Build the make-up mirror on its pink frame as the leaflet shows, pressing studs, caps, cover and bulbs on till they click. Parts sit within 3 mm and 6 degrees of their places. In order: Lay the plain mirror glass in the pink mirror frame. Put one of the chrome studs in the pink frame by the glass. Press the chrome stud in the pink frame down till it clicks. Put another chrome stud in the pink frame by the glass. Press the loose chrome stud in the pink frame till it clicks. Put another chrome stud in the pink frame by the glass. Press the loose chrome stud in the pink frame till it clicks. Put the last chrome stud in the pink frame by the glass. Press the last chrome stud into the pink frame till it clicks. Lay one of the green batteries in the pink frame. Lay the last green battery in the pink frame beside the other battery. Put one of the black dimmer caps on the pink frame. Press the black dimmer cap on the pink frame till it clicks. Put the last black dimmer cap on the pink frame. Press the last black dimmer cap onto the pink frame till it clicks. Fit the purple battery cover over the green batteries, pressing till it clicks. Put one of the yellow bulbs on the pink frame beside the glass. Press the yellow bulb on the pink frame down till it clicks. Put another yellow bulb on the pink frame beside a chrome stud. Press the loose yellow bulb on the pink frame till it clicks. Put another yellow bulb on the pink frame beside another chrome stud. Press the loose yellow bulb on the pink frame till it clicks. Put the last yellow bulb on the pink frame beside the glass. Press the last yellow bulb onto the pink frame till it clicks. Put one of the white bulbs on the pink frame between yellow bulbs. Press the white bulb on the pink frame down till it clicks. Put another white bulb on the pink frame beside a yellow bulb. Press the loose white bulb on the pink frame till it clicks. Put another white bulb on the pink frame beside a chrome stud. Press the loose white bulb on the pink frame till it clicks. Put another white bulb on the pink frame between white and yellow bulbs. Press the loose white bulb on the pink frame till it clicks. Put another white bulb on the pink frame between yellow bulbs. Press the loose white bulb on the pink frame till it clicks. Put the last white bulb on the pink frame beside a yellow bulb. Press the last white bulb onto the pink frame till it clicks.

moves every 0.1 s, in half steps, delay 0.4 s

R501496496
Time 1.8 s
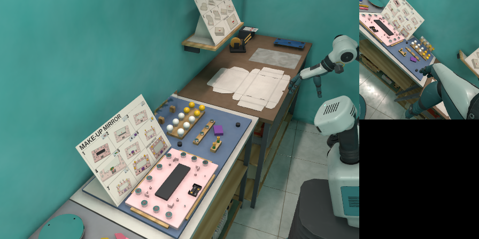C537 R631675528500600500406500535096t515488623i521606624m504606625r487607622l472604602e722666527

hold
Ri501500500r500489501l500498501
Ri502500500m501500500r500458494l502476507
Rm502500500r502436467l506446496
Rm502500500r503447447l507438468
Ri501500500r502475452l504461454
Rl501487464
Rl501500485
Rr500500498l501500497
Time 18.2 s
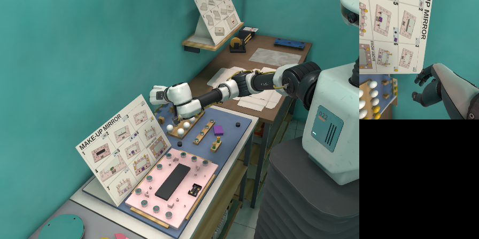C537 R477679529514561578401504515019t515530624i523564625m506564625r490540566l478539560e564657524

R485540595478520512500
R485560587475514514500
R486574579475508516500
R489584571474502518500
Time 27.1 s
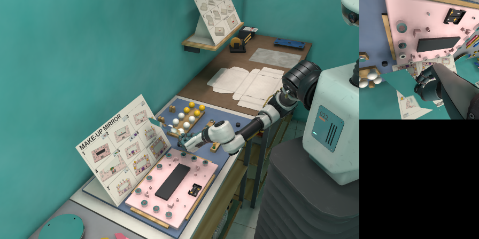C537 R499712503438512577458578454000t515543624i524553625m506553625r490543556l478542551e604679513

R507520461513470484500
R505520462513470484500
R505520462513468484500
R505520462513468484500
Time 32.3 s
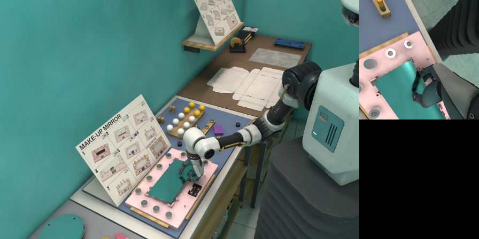C537 R499740474438578507577563491024t515528624i524568626m506565625r490540562l478540557e584693491

R515498497
R515498497m500501501
R517498497i501500500
R515498497
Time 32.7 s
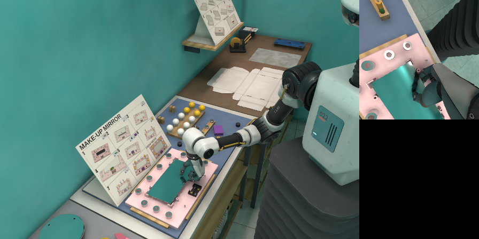C537 R501740474439579507578561491023t515529624i523567626m506565625r490540565l478539559e584694491

R515498497
hold
hold
Rm500502500
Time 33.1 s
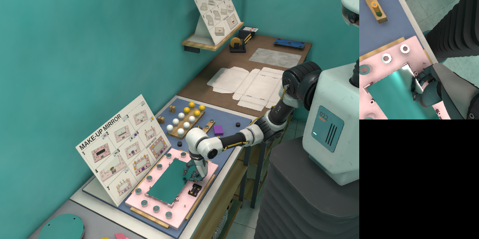C537 R504740473439579507578561491023t515528624i523567626m506565625r490540566l478539559e587694492

Ri500498500
hold
R500486498
R500468500
R498458514499504496500t500496500i500503499m500504500
R495464538495514485500m500503500
R492474557494522477500i499504500m500502500
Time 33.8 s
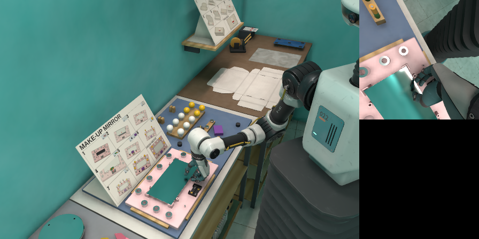C537 R505740473439579507578561491022t515528624i524566626m506565625r490540566l478539559e588693492

R489484571493526472500
R492492578491528472500
R495496582491528472500i500499500
R499498587490528474500
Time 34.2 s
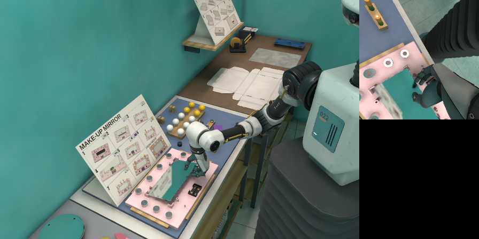C537 R505734477443582508581558487028t515526624i524569625m506569625r490540566l478539559e584688502

R502500590488528476500i501498500
R508502593488528478500
R512504594488528478500
R518506593487528479500
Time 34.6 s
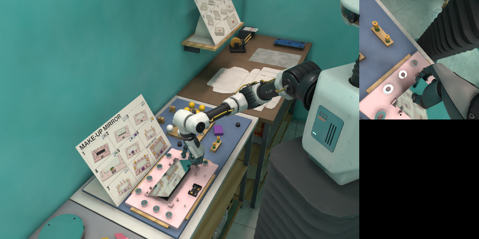C537 R505733493462592513586540468031t515525624i523571626m506570626r490540566l478539559e573669520

R522506591487530479500
R525506588489530482500
R527506578489528484500
R525504563490524488500
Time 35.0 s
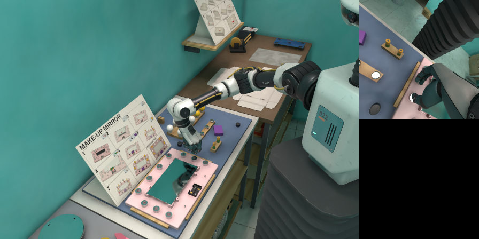C537 R506734513481598510582522448030t515525624i524569626m506569625r490540566l478539559e567655527

R521500544494518491500
R514498525497512493500
R509498508
R504496499
